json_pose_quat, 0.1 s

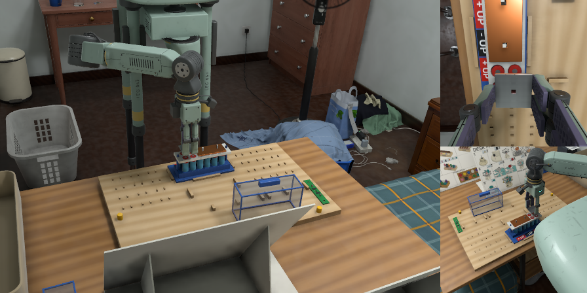R 596 -83 135, 1 0 -100, 100 3 1, 43. Base. Camera 1686 -408 833, -79 31 -53, 34 94 4
{"arm": {"position": [0.596, -0.083, 0.135], "rotation": [0.003, 0.697, 0.717, 0.001], "gripper": 0.043}, "base": [0.000, 0.000, 0.000]}

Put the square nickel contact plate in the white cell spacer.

{"arm": {"position": [0.586, -0.079, 0.128], "rotation": [-0.002, 0.689, 0.724, 0.000], "gripper": 0.036}}
